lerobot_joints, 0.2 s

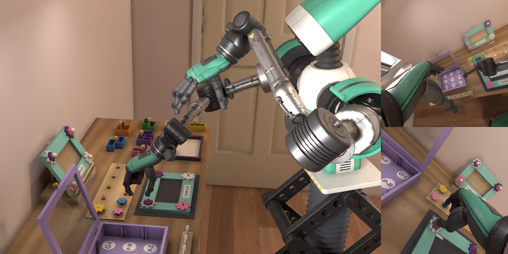R joints 69 23 -76 93 28 -82 75, 565 -18 863, 3 0 -100, 99 -12 3, 19, tips 15 23 124, 15 71 125, 7 43 71, -10 41 62, -22 40 56. L joints 109 49 -63 122 81 -105 68, 418 125 1188, 0 0 -100, -100 0 0, 96, tips 15 12 123, 21 -106 124, 4 -106 125, -13 -107 122, -28 -104 102. Torso joints 253. Camera 616 1190 1617, -15 -90 -41, -99 15 2
{"right_j1.pos": 69.5, "right_j2.pos": 23.1, "right_j3.pos": -76.5, "right_j4.pos": 92.7, "right_j5.pos": 28.2, "right_j6.pos": -81.6, "right_j7.pos": 75.0, "right_grip.pos": 20, "right_thumb_x.pos": 14.9, "right_thumb_y.pos": 22.8, "right_thumb_z.pos": 123.9, "right_index_x.pos": 15.2, "right_index_y.pos": 71.1, "right_index_z.pos": 124.9, "right_middle_x.pos": 6.6, "right_middle_y.pos": 42.8, "right_middle_z.pos": 71.0, "right_ring_x.pos": -10.0, "right_ring_y.pos": 40.6, "right_ring_z.pos": 61.8, "right_little_x.pos": -21.7, "right_little_y.pos": 39.7, "right_little_z.pos": 55.8, "left_j1.pos": 109.5, "left_j2.pos": 49.1, "left_j3.pos": -63.1, "left_j4.pos": 122.2, "left_j5.pos": 80.8, "left_j6.pos": -104.8, "left_j7.pos": 68.2, "left_grip.pos": 100, "left_thumb_x.pos": 15.1, "left_thumb_y.pos": 12.0, "left_thumb_z.pos": 123.1, "left_index_x.pos": 21.1, "left_index_y.pos": -105.7, "left_index_z.pos": 124.2, "left_middle_x.pos": 4.0, "left_middle_y.pos": -106.2, "left_middle_z.pos": 125.3, "left_ring_x.pos": -12.5, "left_ring_y.pos": -106.9, "left_ring_z.pos": 121.5, "left_little_x.pos": -28.1, "left_little_y.pos": -104.4, "left_little_z.pos": 102.2, "t1.pos": 252.7}

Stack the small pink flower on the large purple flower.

{"right_j1.pos": 72.3, "right_j2.pos": 20.2, "right_j3.pos": -76.9, "right_j4.pos": 83.2, "right_j5.pos": 32.6, "right_j6.pos": -72.2, "right_j7.pos": 64.7, "right_grip.pos": 21, "right_thumb_x.pos": 15.0, "right_thumb_y.pos": 22.3, "right_thumb_z.pos": 123.9, "right_index_x.pos": 14.8, "right_index_y.pos": 71.7, "right_index_z.pos": 124.9, "right_middle_x.pos": 6.6, "right_middle_y.pos": 43.2, "right_middle_z.pos": 72.8, "right_ring_x.pos": -10.1, "right_ring_y.pos": 40.2, "right_ring_z.pos": 64.5, "right_little_x.pos": -21.8, "right_little_y.pos": 39.9, "right_little_z.pos": 58.1, "left_j1.pos": 109.6, "left_j2.pos": 49.1, "left_j3.pos": -63.0, "left_j4.pos": 122.1, "left_j5.pos": 80.9, "left_j6.pos": -105.0, "left_j7.pos": 68.2, "left_grip.pos": 100, "left_thumb_x.pos": 15.1, "left_thumb_y.pos": 12.0, "left_thumb_z.pos": 123.1, "left_index_x.pos": 21.1, "left_index_y.pos": -105.7, "left_index_z.pos": 124.2, "left_middle_x.pos": 4.0, "left_middle_y.pos": -106.2, "left_middle_z.pos": 125.3, "left_ring_x.pos": -12.5, "left_ring_y.pos": -106.9, "left_ring_z.pos": 121.5, "left_little_x.pos": -28.1, "left_little_y.pos": -104.4, "left_little_z.pos": 102.2, "t1.pos": 251.7}
